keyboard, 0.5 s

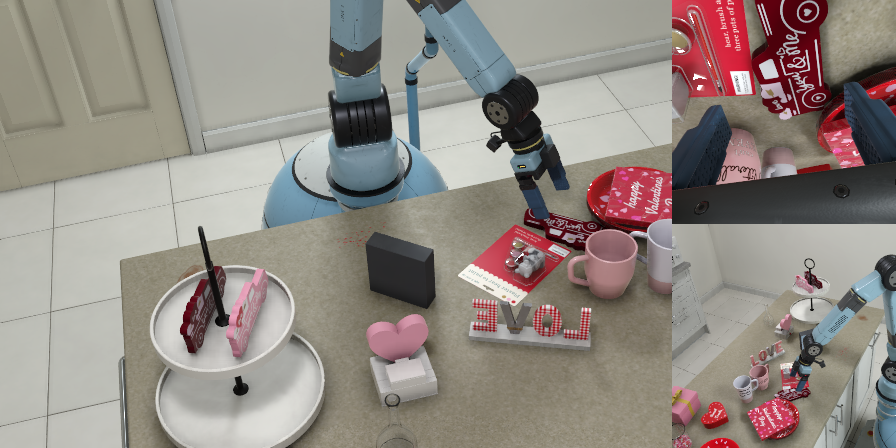R 307 1237 1473, 35 91 -23, 54 1 84, 90. Camera 1321, -6 65 76, 100 10 0

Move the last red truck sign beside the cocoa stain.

> d13 f32 s4 q2
